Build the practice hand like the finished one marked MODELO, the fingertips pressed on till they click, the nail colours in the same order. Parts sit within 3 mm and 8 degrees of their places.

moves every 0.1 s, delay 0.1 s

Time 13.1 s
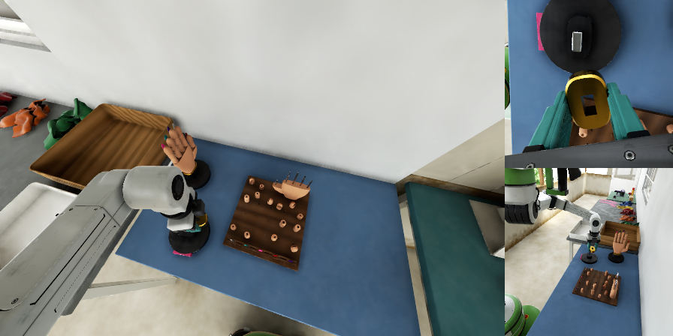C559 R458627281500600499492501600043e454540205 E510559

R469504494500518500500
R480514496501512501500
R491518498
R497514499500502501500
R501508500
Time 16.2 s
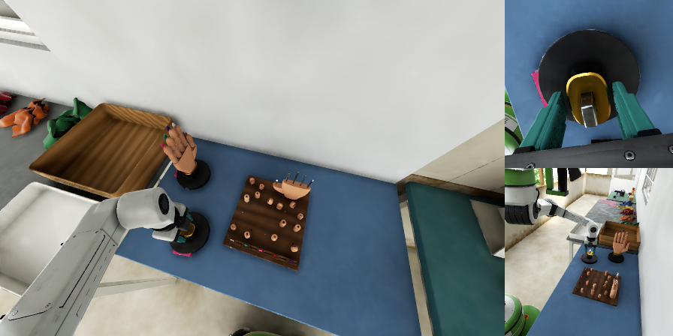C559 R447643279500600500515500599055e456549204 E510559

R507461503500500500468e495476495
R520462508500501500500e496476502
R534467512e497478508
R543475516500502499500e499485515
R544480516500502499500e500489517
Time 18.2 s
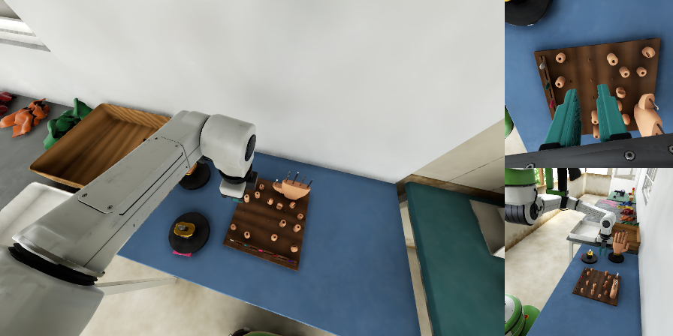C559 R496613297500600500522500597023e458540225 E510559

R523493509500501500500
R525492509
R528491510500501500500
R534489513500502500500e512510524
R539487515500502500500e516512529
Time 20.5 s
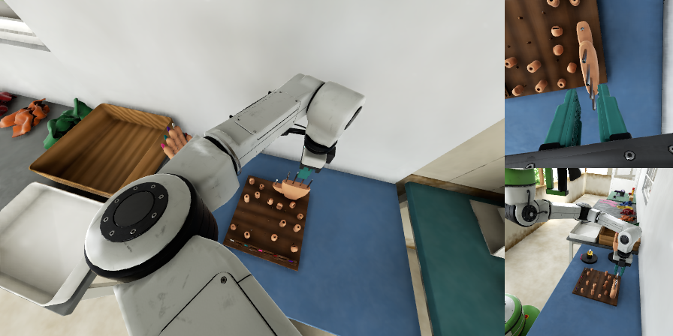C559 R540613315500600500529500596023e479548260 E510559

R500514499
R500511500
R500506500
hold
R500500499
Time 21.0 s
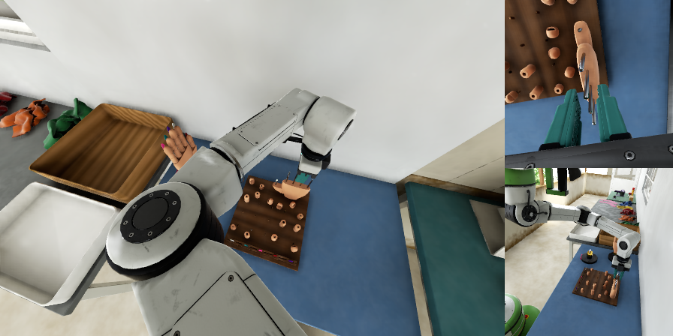C559 R540620315500600500530500595023e480552260 E510559

R500500499501500500478
hold
hold
hold
hold
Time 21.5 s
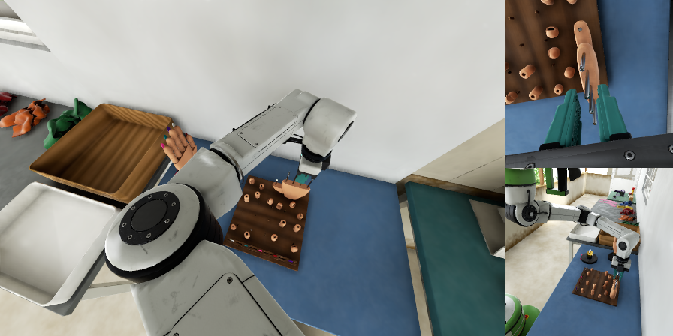C559 R541620314500600500530500595019e480552259 E510559

hold
hold
hold
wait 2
R500491500
R500483500
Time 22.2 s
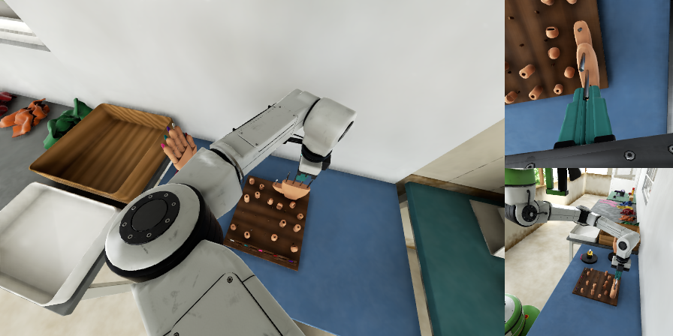C559 R541620315500600500530500595004e480552259 E510559

R500477500e497486502
R498476499499500500500e496485501
R491473497e492485496
R481473493500499500500e485484488
R469475489500498500500
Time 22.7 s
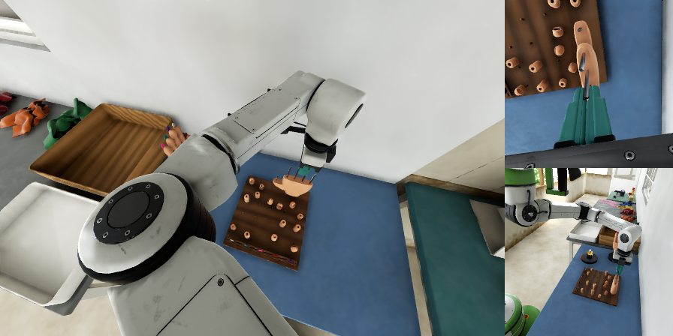C559 R539609314500600500530500595004e478546259 E510559

R460480485500498500500
R454484482500498500500
R451487481500498500500
R449489481500498500500
R448490481500498500500
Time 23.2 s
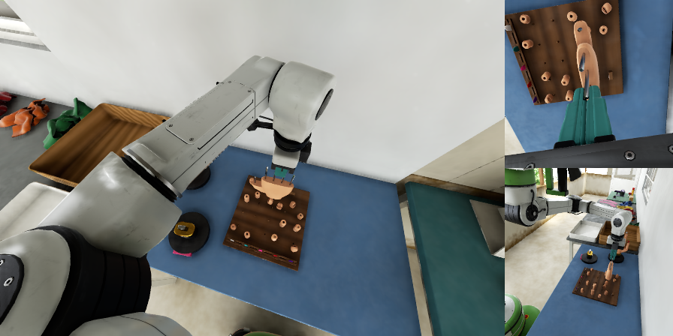C559 R518599306500600500526500596004e465540243 E510559

R448490480500497500500
R449489480500497500500
R449489481500498500500
R449489481499498500500
R449490481499497501500
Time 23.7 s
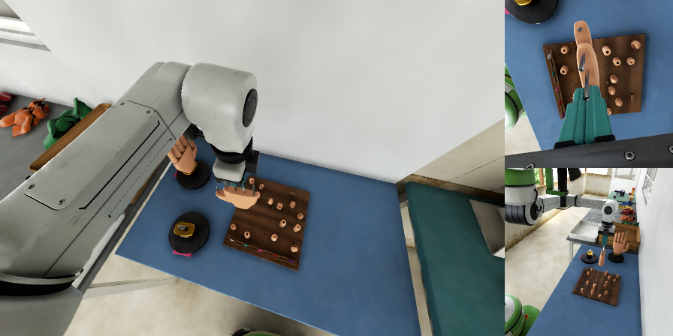C559 R488593295501600500522500598004e455538217 E510559

R449490481500497501500e494491468
R448490481e495490468
R448490480500498500500e497493472
R450494480500497500500e498494475
R453499482
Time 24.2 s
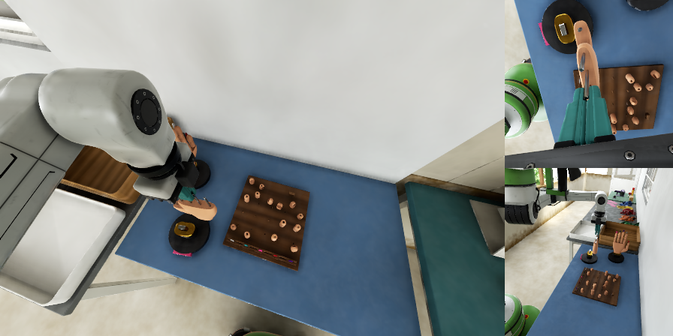C559 R464589285500600500518500598004e453535204 E510559

R462509486500498500500
R474517491
R488519495
R497515498500500501500
R500508500
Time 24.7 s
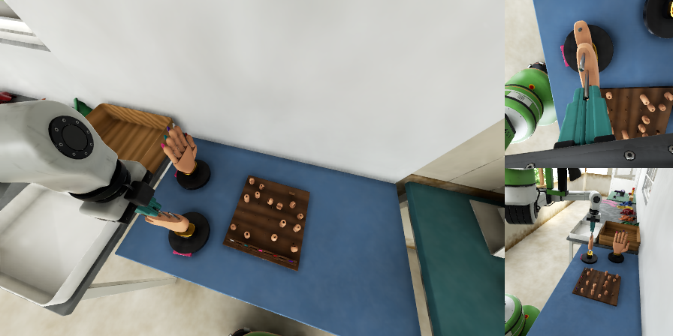C559 R447594279501600500515500599004e453537197 E510559

hold
hold
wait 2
R501501500
R501503500
R501504499
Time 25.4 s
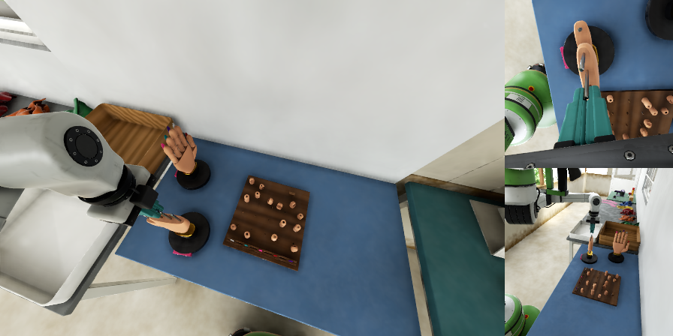C559 R447597279500600500515500599004e454539197 E510559

R501505499
R500505499
R500505500
R500504500
R500504500
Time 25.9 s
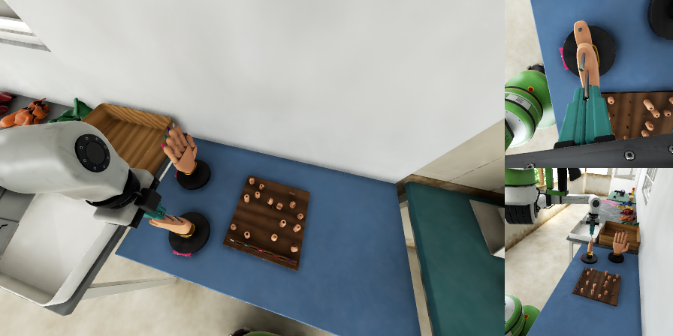C559 R447600279500600500515500599004e454540196 E510559

R500505500
R500505500500500499500
R501505500
R501505500
R501505500
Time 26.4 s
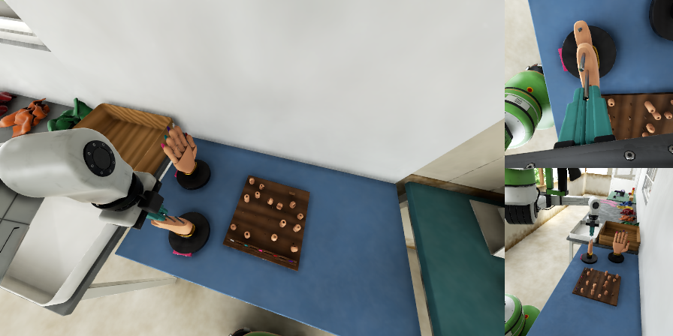C559 R447603279500600500515500599004e454542197 E510559

R500505500
R501505500
R501505500e500500499
R501503499
hold
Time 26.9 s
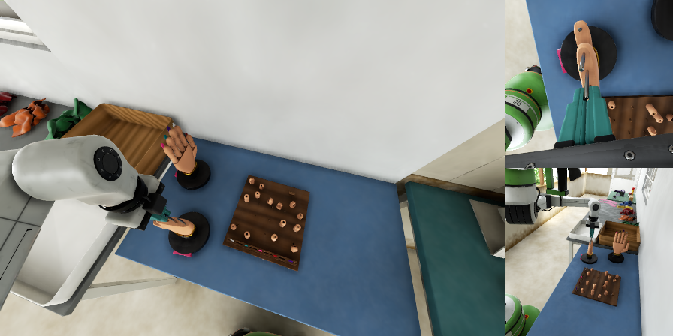C559 R447606279500600500515500599004e454543197 E510559

hold
hold
R500501500500500500516
hold
hold
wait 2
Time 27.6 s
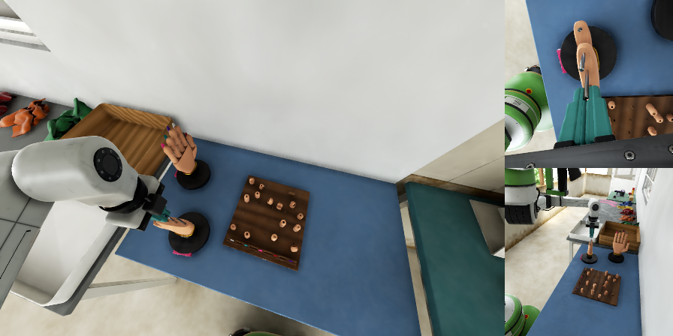C559 R447606279500600500515500599007e454543196 E510559

hold
hold
hold
R501489500
R502479500
R506475499500500499500
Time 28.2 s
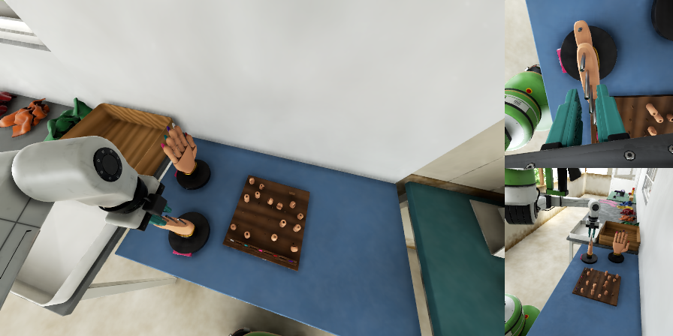C559 R447605279500600500515500599020e454543196 E510559

R513480498499500498509
R527492498499500497500
R540507497499500496500e501507499
R548519497499500495500e502513499
R549523497499500494500
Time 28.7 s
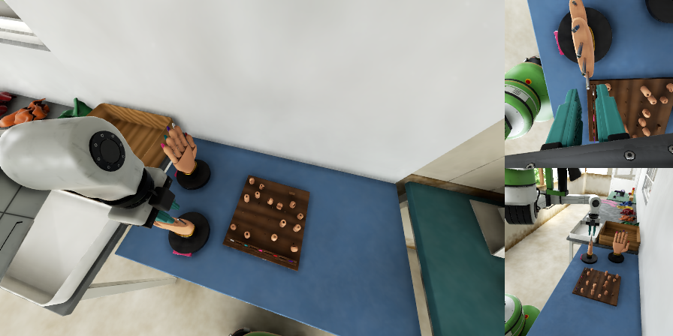C559 R460600278505600499515500599021e454542196 E510559

R549526497499500494500
R548526497499500495500
R548526496499500495500
R548526496500500494500e507523505
R548526496499500494500
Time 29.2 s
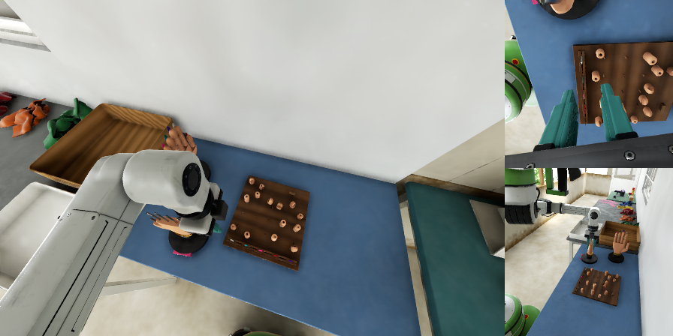C559 R483612276513599498515500599029e456553198 E510559

R547526497499500495500
R547527497499500495500
R546528497500500495500
R543530497500500495500
R539532497499500496500
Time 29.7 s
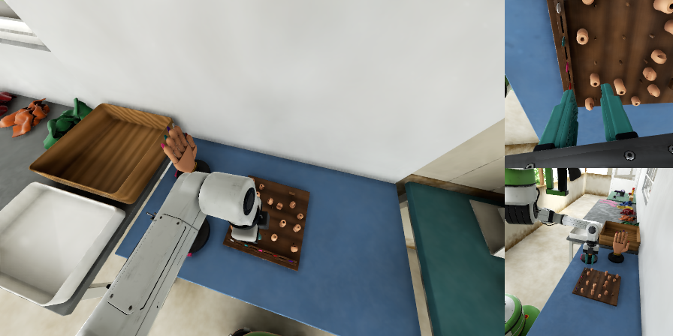C559 R508626275523597497515500599029e461566202 E510559

R528531498499500497500
R516529499500500498500
R507523499
R502517499
R500508500
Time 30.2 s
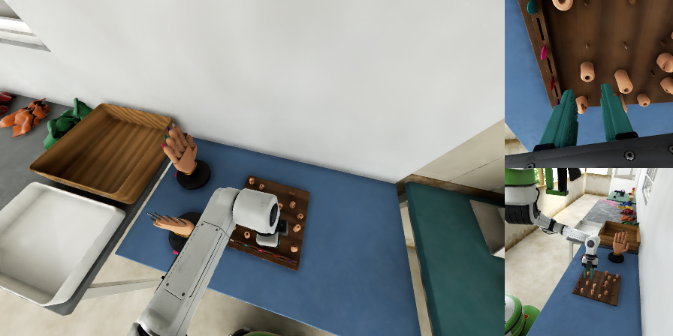C559 R521643274527596496515500599029e468578203 E510559

hold
hold
hold
hold
R500506500
R500513500
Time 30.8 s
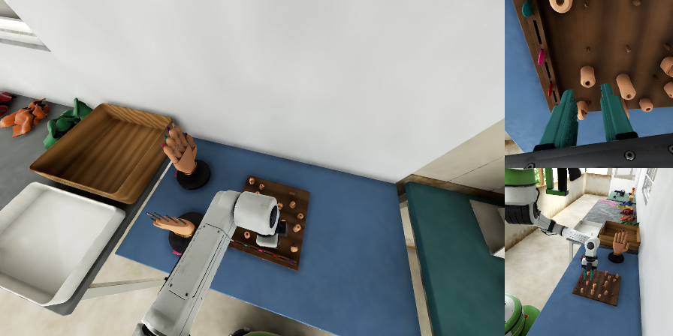C559 R521645274527596496515500599029e468578203 E510559

R500517500
R500516500
R500514500
R500510500
R500505500
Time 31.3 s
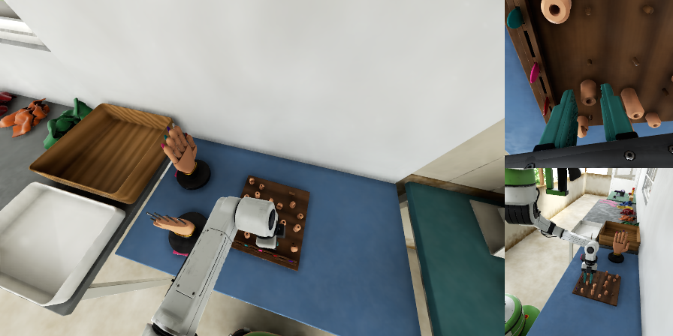C559 R521653274527596496515500599029e470581203 E510559

hold
hold
R500500500500500500481
hold
hold
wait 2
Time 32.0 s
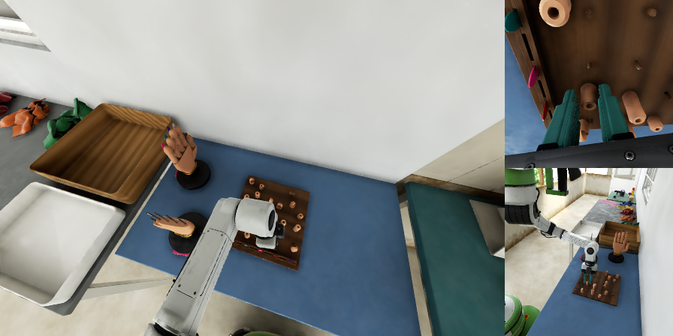C559 R521653274527596496515500599019e470582203 E510559

hold
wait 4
R500488500
R500475500
R497460500
R494450500
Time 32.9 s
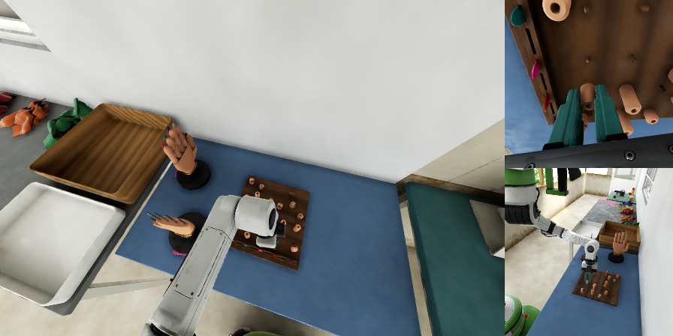C559 R521648274527596496515500599018e469580203 E510559

R486446501
R479448501e484470499
R471452502
R464455503
R459460504
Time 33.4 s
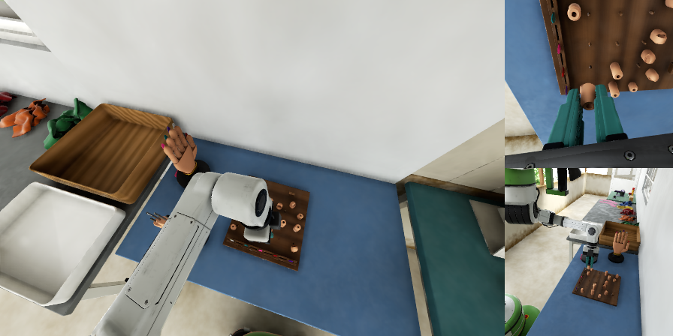C559 R510620275527596496515500599018e460563201 E510559

R455465504
R452469504
R449473504e492476493
R448476504e493477495
R447478504e494478498
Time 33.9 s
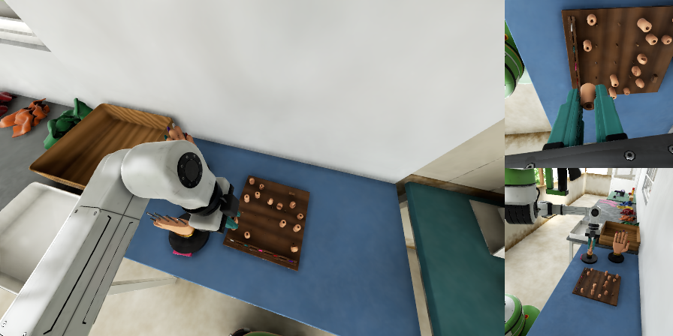C559 R488604277528596496515500599018e456553198 E510559

R446480505
R445482505
R445485505
R445488504e498484510
R444494504e498484516
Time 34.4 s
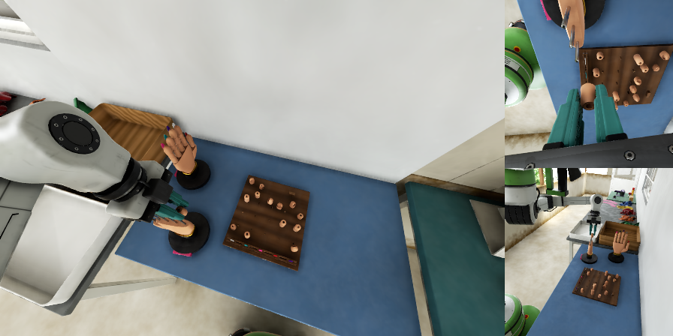C559 R457593279528596496515500599018e454542201 E510559

R445502505e500489519
R451518505e502499521
R460531504
R474538502
R488538501
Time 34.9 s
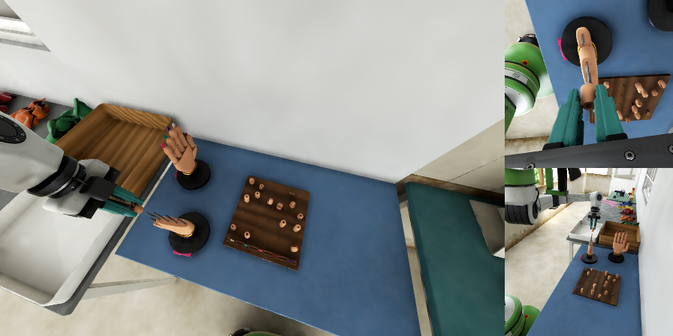C559 R432600281528596496515500599018e455542212 E510559

R497531500
R500521500
R500510500
hold
hold
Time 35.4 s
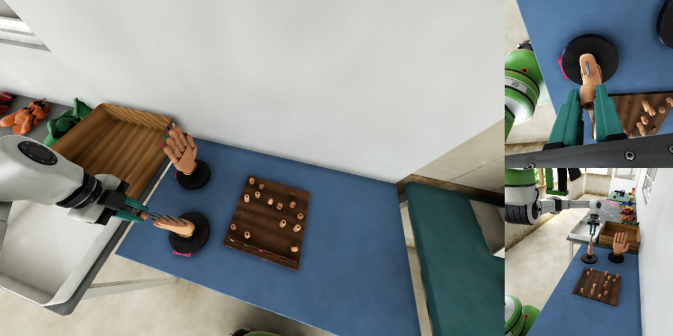C559 R430612281527596496515500599018e456547213 E510559

hold
hold
R501508500
R502515501
R502517501
R501514500
